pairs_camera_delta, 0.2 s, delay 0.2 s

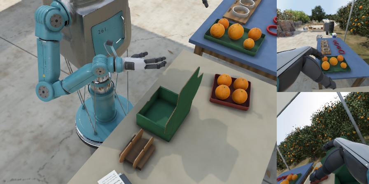R 65 -143 1047, 76 -32 57, 65 36 -66, 90, tips 15 -7 124, 24 96 126, 6 101 125. L 336 -449 1229, 60 66 45, -31 72 -63, 90, tips 15 7 124, 24 -96 126, 6 -100 125. Base. Camera 1812, 1 -66 -75

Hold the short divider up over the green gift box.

R: position x=-3 y=+19 z=-1 rotation rx=+14.8 ry=+2.7 rz=-5.3 grip=-35 thumb thumb_x=+0 thumb_y=+19 thumb_z=+0 index index_x=+0 index_y=-17 index_z=+0 middle middle_x=+0 middle_y=-19 middle_z=+0 | L: position x=-12 y=+17 z=-6 rotation rx=-11.9 ry=-9.3 rz=+6.2 grip=-36 thumb thumb_x=+0 thumb_y=-19 thumb_z=+0 index index_x=+0 index_y=+18 index_z=-1 middle middle_x=+0 middle_y=+19 middle_z=+0
